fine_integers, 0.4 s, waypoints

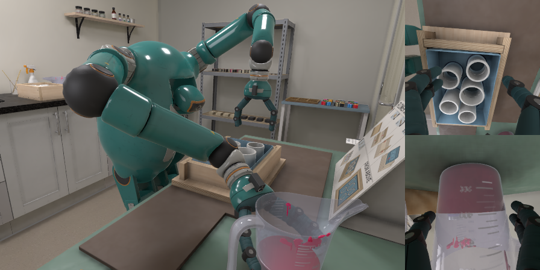R 593 -408 914, 75 -50 -42, 55 83 -1, 124, tips 0 -71 146, 12 70 147, -12 70 147. L 389 31 1011, 0 -1 -100, 100 0 0, 99, tips 0 59 146, 12 -58 147, -12 -58 147. Base. Camera 631 -789 1214, -46 84 -28, 87 48 3
59330,-40812,91357,5821,19418,-3784,12408,0,-7100,14563,1152,7028,14663,-1151,7007,14682,38859,3124,101089,22163,22241,-85,9939,0,5883,14570,1152,-5770,14651,-1151,-5763,14700,0,0,0

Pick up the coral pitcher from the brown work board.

59307,-40824,91340,5817,19420,-3788,9875,0,-5900,14563,1151,5577,14685,-1152,5624,14702,38856,3121,101078,22164,22242,-88,9995,0,5926,14587,1152,-5782,14661,-1151,-5801,14694,2,0,0
